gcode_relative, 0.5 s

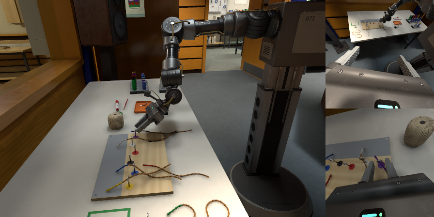R 324 -786 47, 24 -74 -63, -95 -31 0, 32. L 540 59 457, -21 -82 -53, -96 28 -7, 110. Camera 1092 -618 492, -91 -7 -42, -6 100 -2

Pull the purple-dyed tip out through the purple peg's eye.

T1 G91 G1 X10.0 Y-27.9 Z-2.4 A0.9 B0.1 C0.8 S51.7
